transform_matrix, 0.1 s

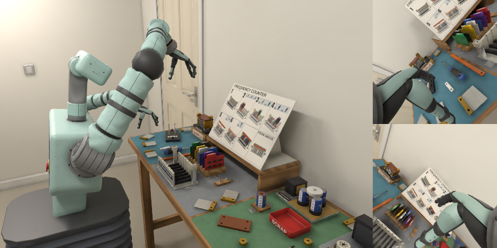R 477 38 454, 0 0 -100, 100 0 0, 81, tips 13 -10 103, 18 89 104, 3 90 105. L 408 342 157, 0 0 -100, -100 2 0, 81, tips 13 9 104, 18 -88 105, 3 -88 105. Base. Camera 13 -1033 658, 39 86 -33, 91 -42 -2
right matrix: 0.000 1.000 -0.003 0.477 1.000 0.000 -0.005 0.038 -0.005 -0.003 -1.000 0.454; gripper: 0.081; thumb: 0.013 -0.010 0.103; index: 0.018 0.089 0.104; middle: 0.003 0.090 0.105
left matrix: -0.022 -1.000 -0.003 0.408 -1.000 0.022 0.000 0.342 0.000 0.003 -1.000 0.157; gripper: 0.081; thumb: 0.013 0.009 0.104; index: 0.018 -0.088 0.105; middle: 0.003 -0.088 0.105
base: 0.000 0.000 0.000

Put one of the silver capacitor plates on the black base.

right matrix: 0.000 1.000 -0.002 0.477 1.000 0.000 -0.005 0.038 -0.005 -0.002 -1.000 0.454
left matrix: -0.022 -1.000 -0.003 0.407 -1.000 0.022 -0.001 0.342 0.001 0.003 -1.000 0.113; gripper: 0.067; thumb: 0.013 -0.003 0.107; index: 0.018 -0.080 0.107; middle: 0.003 -0.083 0.105
